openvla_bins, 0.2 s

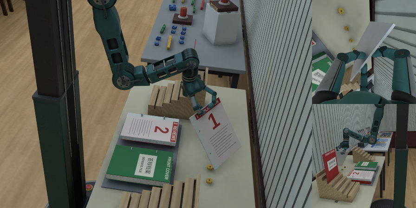R 204 28 1591, 48 85 23, 51 -6 -86, 21, tips 0 -4 146, 23 13 138, -22 13 138. Base. Camera 1900, 6 -82 -57

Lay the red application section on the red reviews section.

124 133 131 125 88 93 40 128 128 128 128 128 128 128 128 128 128 128 128
